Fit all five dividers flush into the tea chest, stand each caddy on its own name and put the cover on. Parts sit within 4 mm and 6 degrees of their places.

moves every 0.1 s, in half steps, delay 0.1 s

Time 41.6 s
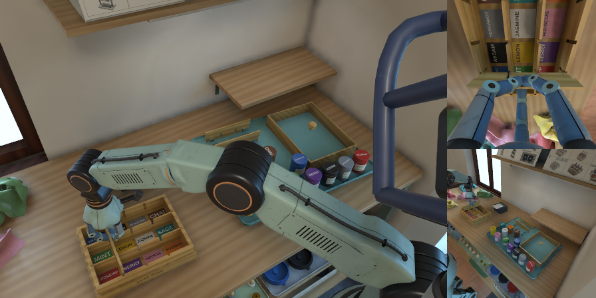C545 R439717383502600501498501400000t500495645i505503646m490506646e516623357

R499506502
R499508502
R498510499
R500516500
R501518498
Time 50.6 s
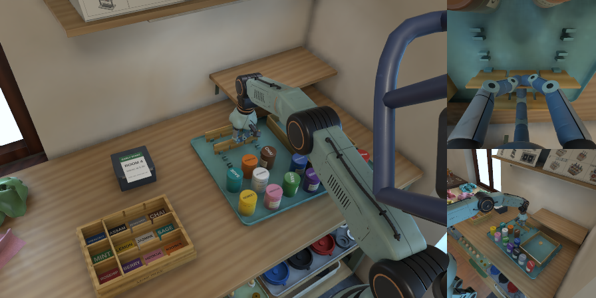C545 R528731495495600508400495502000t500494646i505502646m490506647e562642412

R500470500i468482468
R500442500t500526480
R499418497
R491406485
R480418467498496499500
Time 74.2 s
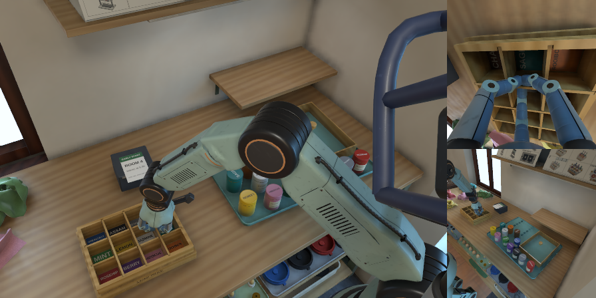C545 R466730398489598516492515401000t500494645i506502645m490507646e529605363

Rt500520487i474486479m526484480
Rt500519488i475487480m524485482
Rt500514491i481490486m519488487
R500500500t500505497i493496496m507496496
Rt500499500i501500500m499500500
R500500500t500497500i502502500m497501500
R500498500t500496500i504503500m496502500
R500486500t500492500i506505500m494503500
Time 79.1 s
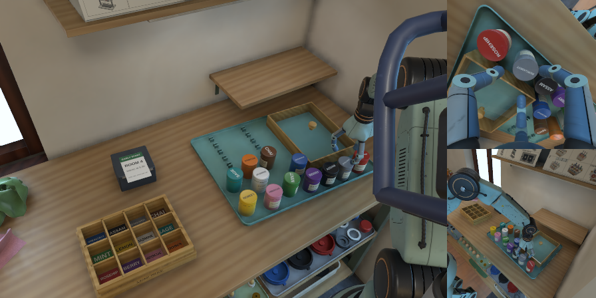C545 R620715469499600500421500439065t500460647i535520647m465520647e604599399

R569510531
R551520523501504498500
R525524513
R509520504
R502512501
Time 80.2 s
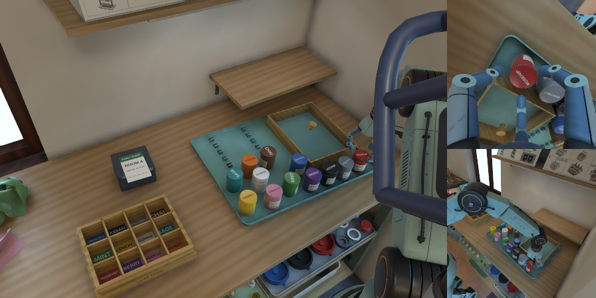C545 R634721475500600500418500443061t500462647i533519647m466519647e613609406

R500526500t500505500i495497500m505497500
R502520501t500505500i495497500m505497500
R500512500t500505500i495497500m505497500
R500506500t500501499i498498499m502499499
Rt500513495i483490493m516491493
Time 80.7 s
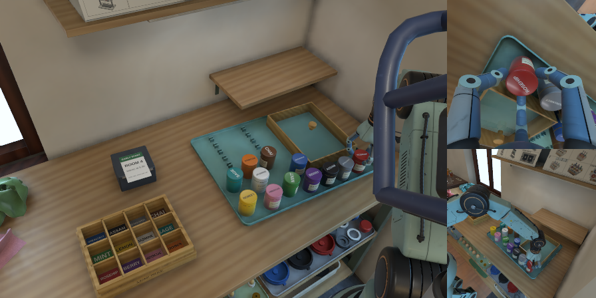C545 R634726475500600500418500443050t500467647i529517647m472516647e614612407

Rt500524490i470482484m530483484
Rt500532485i462478476m538479476
hold
hold
R500488500t500530486i462478476m536479477
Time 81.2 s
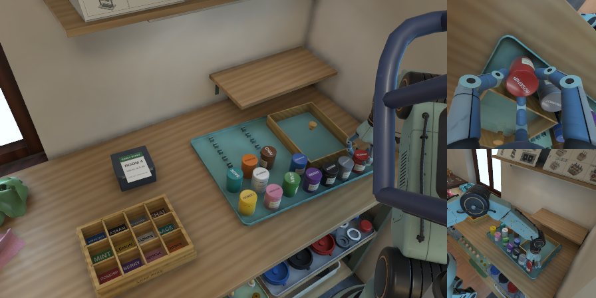C545 R634726475500600500418500443046t500469646i528516646m474515646e614612407

R500470500
R500442500
R496418498
R488408492
R476414485
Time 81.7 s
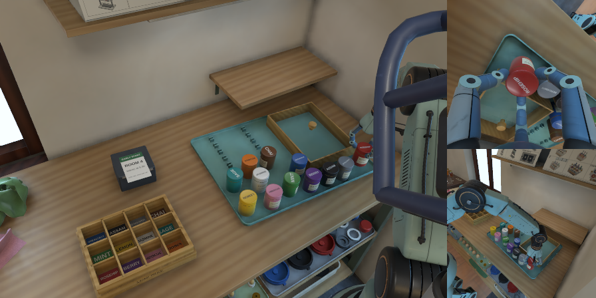C545 R634714475500600500418500443046t500469646i527516646m473515646e613606403

R446442469
R420474455
R405492448
R404498445
R404500445
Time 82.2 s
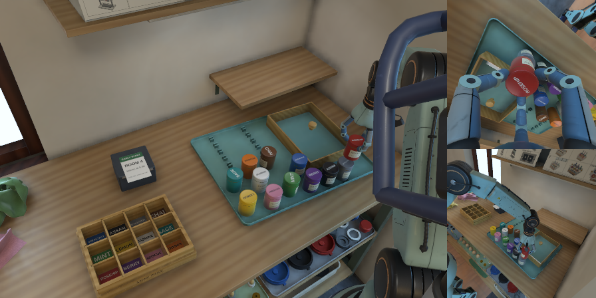C545 R615702464500600501418501443046t500469646i527516646m473515646e601589391

R404500445
R404500445
R406500446
R404500445
R406500446
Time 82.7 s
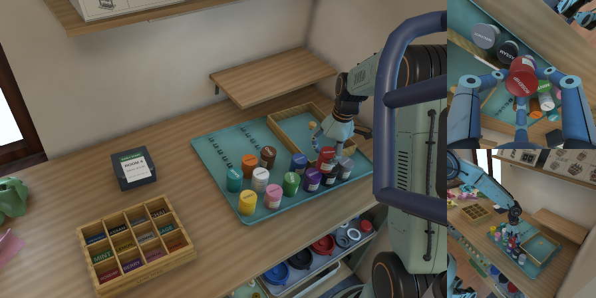C545 R591702450501600501418501443046t500469646i527516646m473515646e591583383

R406500446
R405500448m537480477
R408500447
R404500445
R404500445
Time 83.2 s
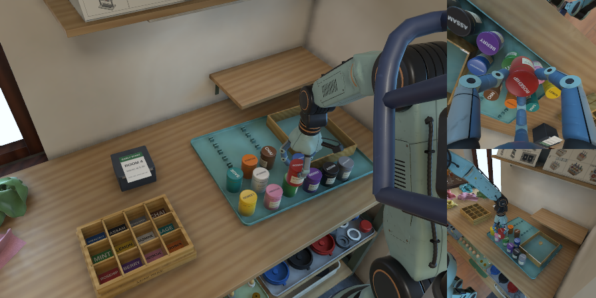C545 R566702436501600500418501443046t500470646i528516646m473515646e581578374

R406498446
R403498447
R407500449497500501500
R408500447
R404500445
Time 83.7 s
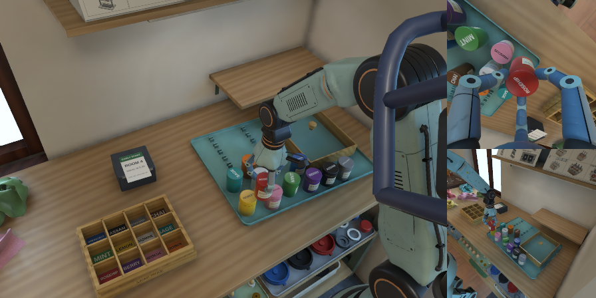C545 R537702419501600500418501443046t500470646i528516646m474515646e569577366

R404500445
R403500447
R403500447
R404498445
R406500446
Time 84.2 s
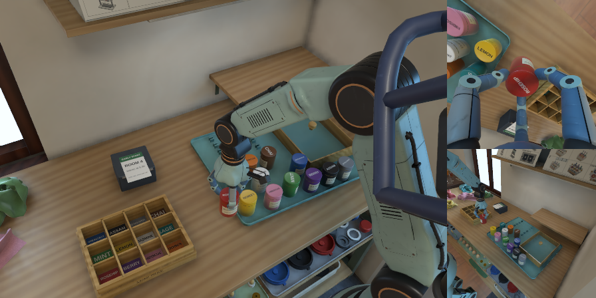C545 R511702404501600500418501443046t500470646i528516646m474515646e558580361

R405500448
R404500445
R406498446
R404500445
R405500448
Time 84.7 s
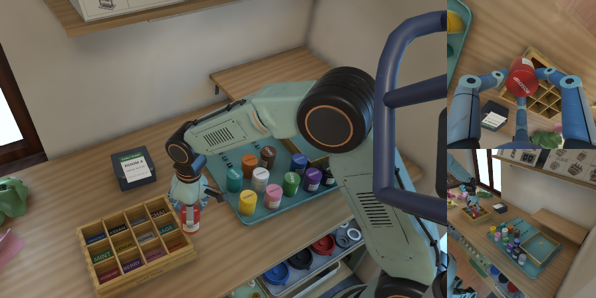C545 R488701391501600500418501443046t500470646i528516646m474515646e547585358

R407500449
R406498446
R406498446
R406500446
R409500450
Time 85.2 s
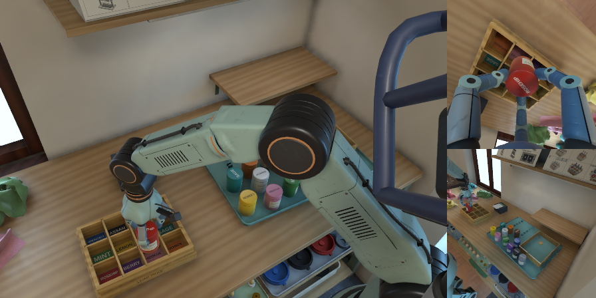C545 R459701374502600500418501443046t500470646i528516646m474515646e530597351

R414500452
R429502459
R446506469499500502500
R468512483
R487514494
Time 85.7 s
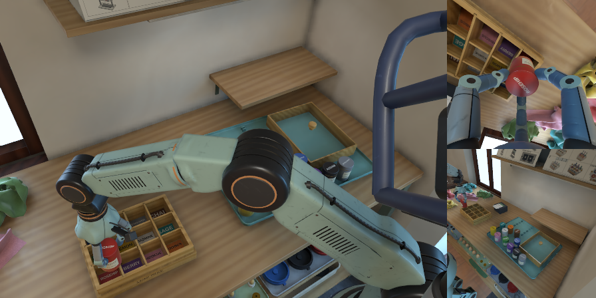C545 R441702364501600500418501443046t500470646i528516646m474515646e520608347

R496510498
hold
hold
hold
R501506503
R500514504
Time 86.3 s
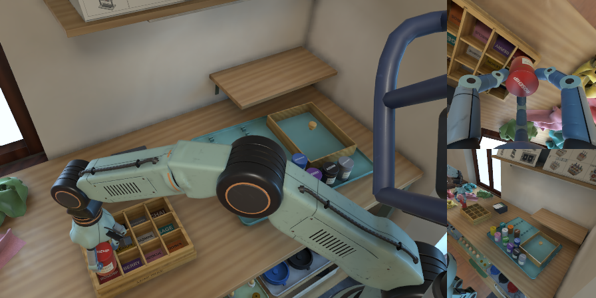C545 R439704363501600500418501443046t500470646i528516646m474515646e519610347

R498526504
R497532501
R500536500
R500536500
R500550500
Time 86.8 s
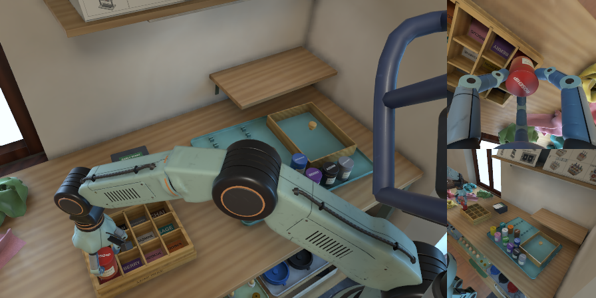C545 R439712364501600500418501443046t500470646i528516646m474515646e517615348

R500564500
R500556500
R500530500
R502512501
hold
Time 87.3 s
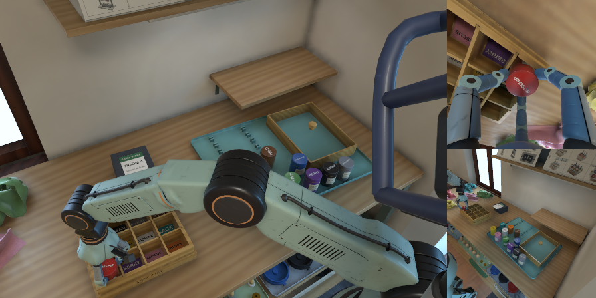C545 R439724364501600500418501443046t500470646i528516646m474515646e514620348

R500500500
hold
Rt500523491i470482484m529485485
Rt500508498i489493497m511494497
R500498500t500499500i501500500m499500500
Rt500497500i502502500m497501500
R500498500t500495500i504502500m496502500
R500488500t500492500i506504500m493504500
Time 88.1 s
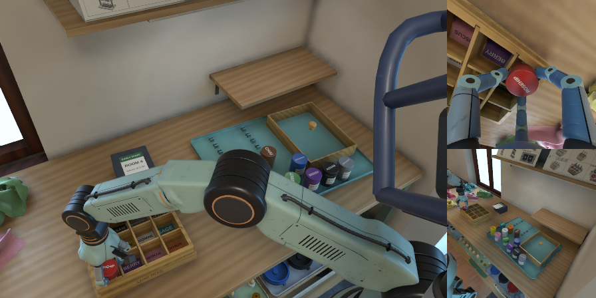C545 R439724364501600500418500443052t500467646i530518647m471517646e514620348

R504474502i505503500
R523460513t500496500i503502500
R547456528i501500500
R573468542500498500500
R591486552501494498500
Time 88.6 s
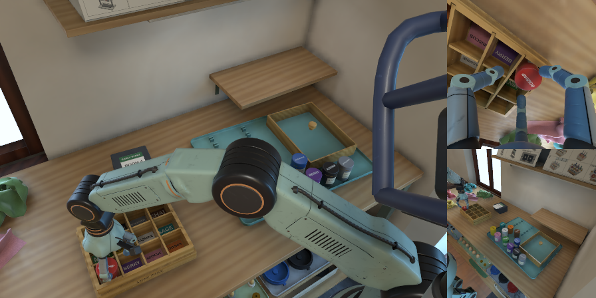C545 R446716368500600500418500443065t500460646i535520647m465520647e522608351

R595496556501494498500
R596500555501494498500
R598500555500492500500
R600500556500492500500
R597500557501494498500
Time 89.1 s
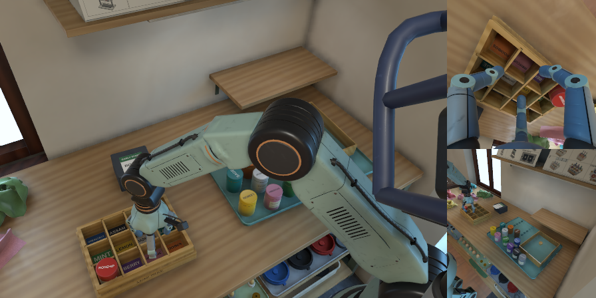C545 R472715383500600500422500437065t500460646i535520647m465520647e536594358

R597500557501492498500
R596500555501492498500
R596500555501494498500
R600500556501494498500
R597500557501492498500
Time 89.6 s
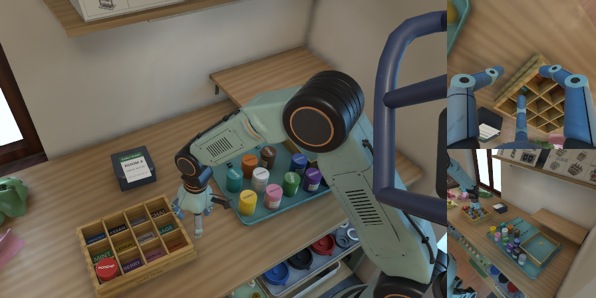C545 R499715398500600500426500432065t500460646i535520647m465520647e549587365

R597500557501492498500
R600500556501492498500
R598500555501494498500
R597500557501494498500
R599500558501492498500
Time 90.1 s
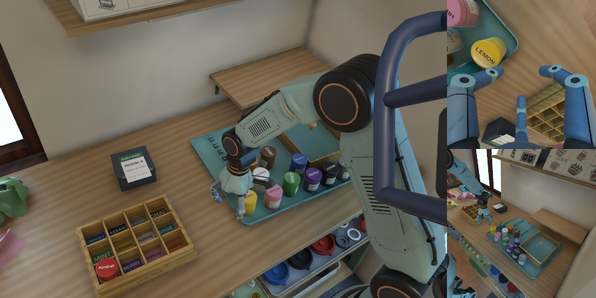C545 R525715414500600500431500428065t500460646i535520647m465520647e562584372

R597500557501492498500
R598500555501494498500
R598500555501494498500
R596500555501492498500
R597500557501492498500
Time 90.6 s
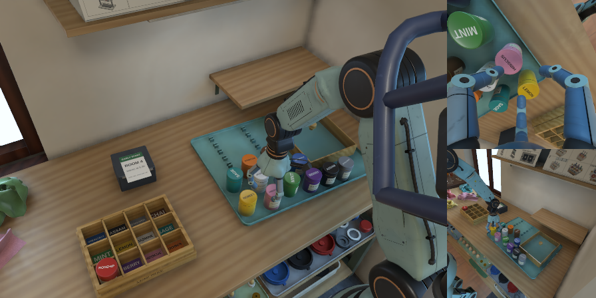C545 R549715428500600500436500423065t500460646i535520647m465520647e571584378

R599500558501492498500
R596500555501494498500
R592500553501494498500
R585502550
R570510540500498500500
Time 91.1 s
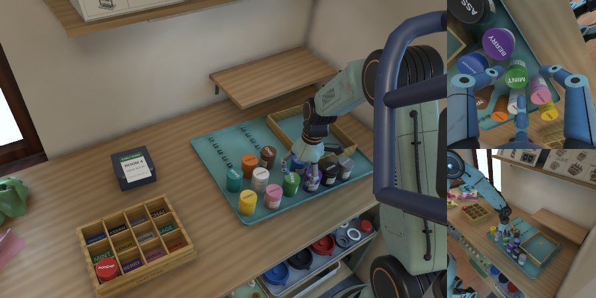C545 R578715444500600500442499419065t500460646i535520647m465520647e585587387

R552518530
R529522518
R510520507
R501512503
hold
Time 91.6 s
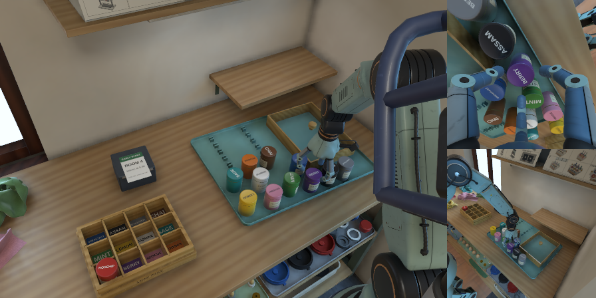C545 R588719450499600499442499419065t500460646i535520647m465520647e589591392

hold
hold
R500508500t500504500i495497500m504498500
R498516499
R497524501t500504500i495497500m504498500
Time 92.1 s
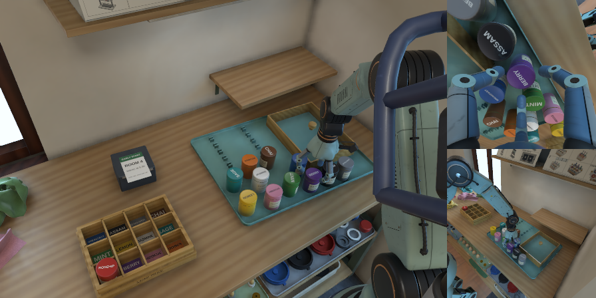C545 R587721450500600500442499419061t500461646i533519647m466519647e589592393

R499526502t500504500i495497500m504498500
R500520500t500504500i495497500m504497500
R500512500t500504500i495497500m504497500
R500506500t500499500i500500499m504498500
Rt500505499i492496497m506497498
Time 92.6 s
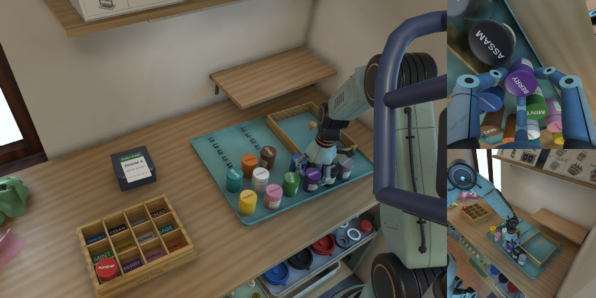C545 R587726450500600500442499419051t500466646i528516647m471516647e588595396

Rt500517494i478487490m521488491
Rt500529488i466480480m533481481
Rt500531486i463478476m536479477
R500498500
R500486500
R500468500
R500440500
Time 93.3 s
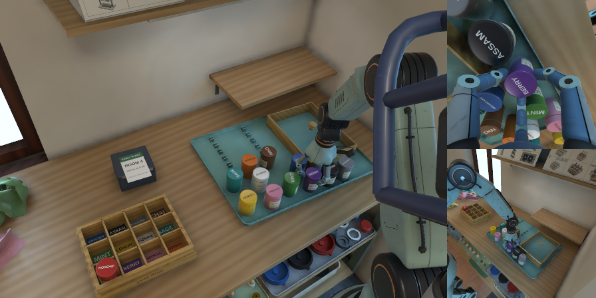C545 R587725450500600500442499419046t500468646i526515646m473515646e588594395

R499418497
R488408492
R473412483
R442444467500502500500
R416478453500504500500
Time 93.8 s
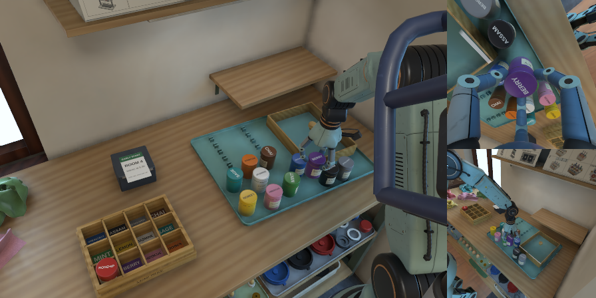C545 R584704449500600500442500419046t500468646i526515646m473515646e588583383

R403496443498506499500
R401498442498508499500
R405500444499510502500
R404500445499510502500
R402500445499510502500
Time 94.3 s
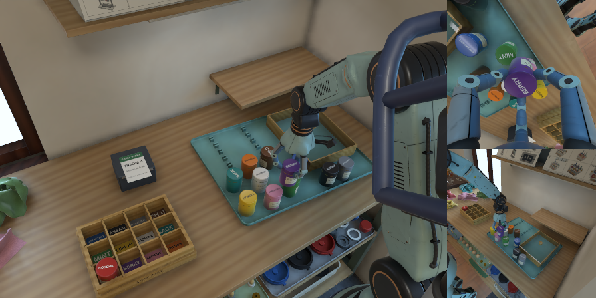C545 R560701434501600500437501423046t500468646i526515646m473515646e579578373

R402500445499510502500
R405500444499510502500
R403500443499510502500
R404500445497510501500
R406500446497510501500t500530486i465477477
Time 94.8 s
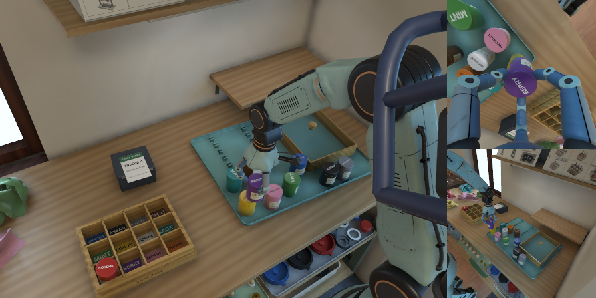C545 R533701419501600501430501429046t500468646i526515646m473515646e569578366

R402500445499510502500
R404500445499510502500
R403500443499510502500
R404500445499510502500
R402498445499510502500
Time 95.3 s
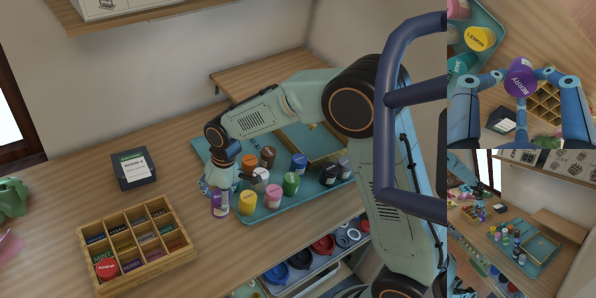C545 R505701402501600500422501437046t500468646i526515646m474515646e555581361

R407500444497510501500
R403500443499510502500
R402500445499510502500
R402500445499510502500
R404500445499510502500
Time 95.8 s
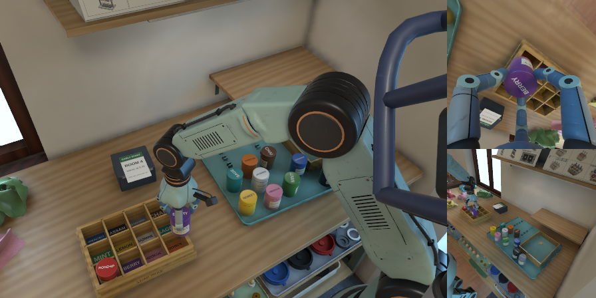C545 R481701388501600500417501444046t500468646i526515646m474516646e544587357

R407500444499508502500
R413500450499506502500
R427502458499504502500m534478478
R444504468
R469510481
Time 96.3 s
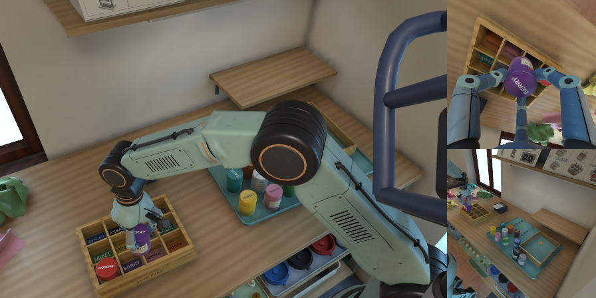C545 R456702373501600500413501450046t500468646i526515646m474515646e529598351

R486514492
R496510498
hold
hold
hold
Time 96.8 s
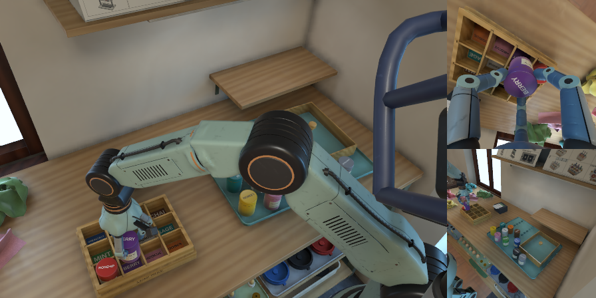C545 R453704371500600500413500450046t500468646i526515646m473515646e527600351

R500508500
R500518500498502499500
R500528500
R500534500500500500500
R500536500
R500538500
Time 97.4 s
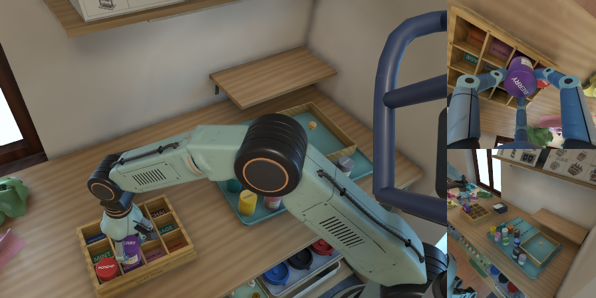C545 R453710371500600499413500450046t500468646i526515646m473515646e525603351

R500550500
R498564499
R500554500
R500530500
R500510500
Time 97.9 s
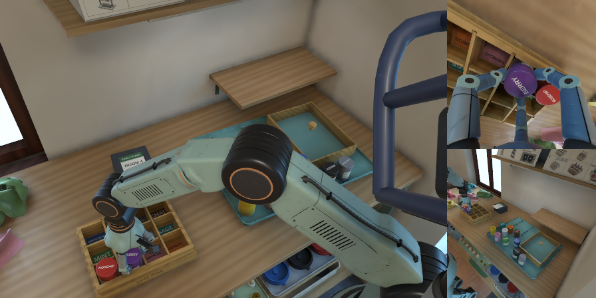C545 R453724371500600499413500450046t500468646i526515646m473515646e521610353

R500504500
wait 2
Rt500516495i481487492m519488492
R500500500t500500501i499500500m501500500
Rt500498500i502501500m498501500
R500498500t500496500i503502500m497502500
R502490501t500493500i507504500m494503500
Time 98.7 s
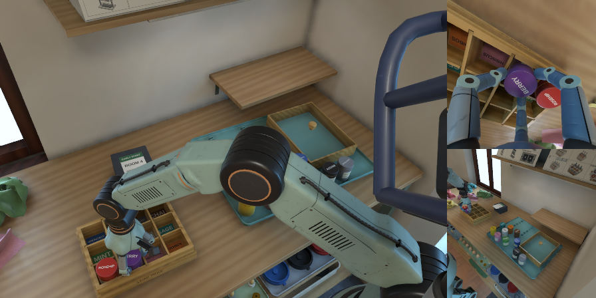C545 R453725371500600499413500450051t500465646i528516647m472517646e521610353

R504476502t500493500i508505500m493504500
R519460511t500497500i505503500m495503500
R539452524
R566466539
R585484550
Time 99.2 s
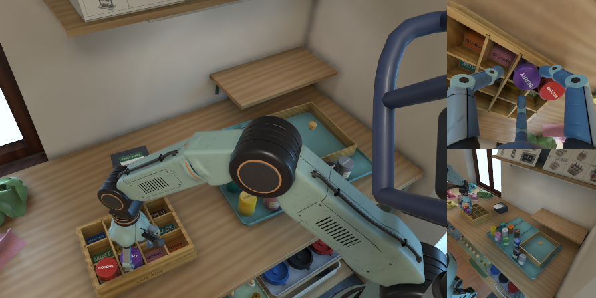C545 R459716375500600499413499450065t500459646i535520647m465520646e528601355

R593496556
R592500555
R593500556
R594500554
R594500554
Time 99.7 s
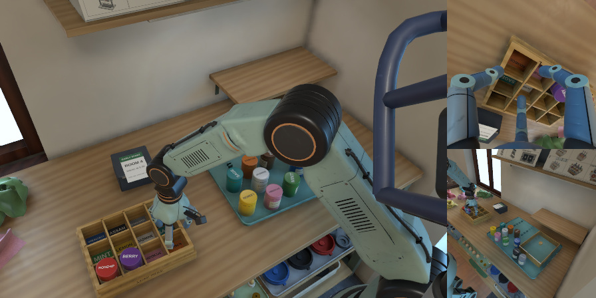C545 R484715390500600499413499450065t500459646i535520647m465520646e542591362

R592500555
R592500555
R593500556503500499500
R593500556
R592500555
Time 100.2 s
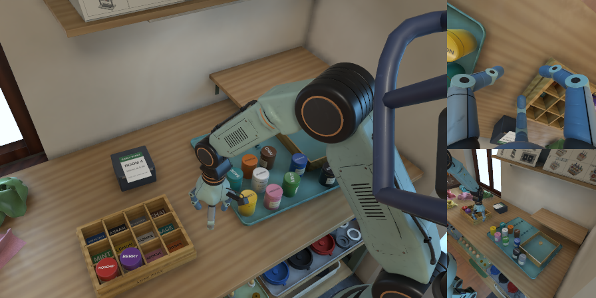C545 R507715403499600499413499450065t500460646i535520647m465520646e552586367

R595500556
R593500556
R593500556
R590500554
R588500553
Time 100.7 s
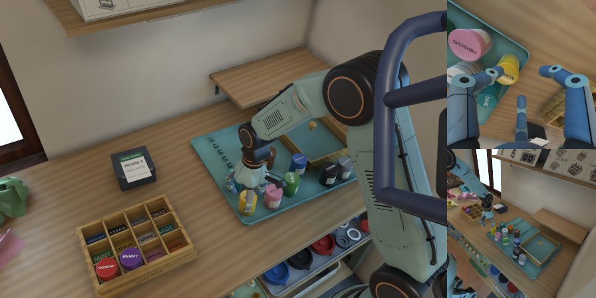C545 R535715420499600499413499450065t500460646i535520647m465520646e566584375

R583502549
R566510539
R548516529
R526520516
R510518507
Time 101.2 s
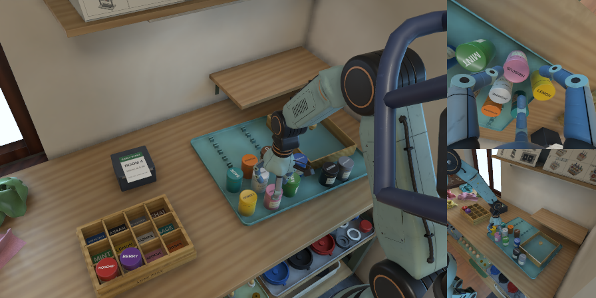C545 R552717430499600499413499450065t500460646i535520647m465520646e572585381

R502512501
R500504500
hold
hold
R499508502t500504500i496498500m504498500
R499516502
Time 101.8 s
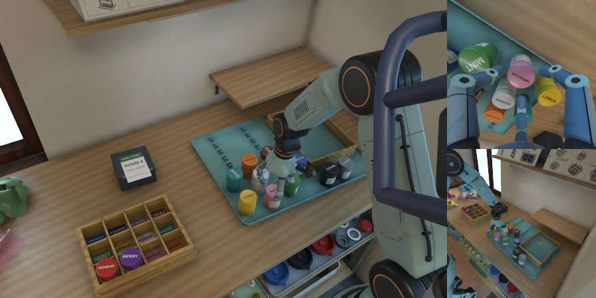C545 R553720431500600500413500450065t500460646i535520647m465520646e572587383

R499524502t500504500i496498500
R500526500t500504500i496497500m503498500
R500520500t500504500i496497500m503498500
R500512500t500504500i496497500m503498500
Rt500504500i496498500m503498500
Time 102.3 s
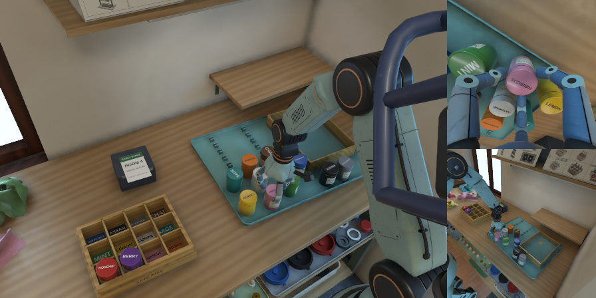C545 R553725431500600499413499450052t500466646i529517647m470517646e570590386

Rt500499500i500501500m503498500
Rt500511497i486492495m513492496
Rt500522491i472484485m527484487
Rt500531485i462478475m536479477
Ri463479477
R500488500t500529486
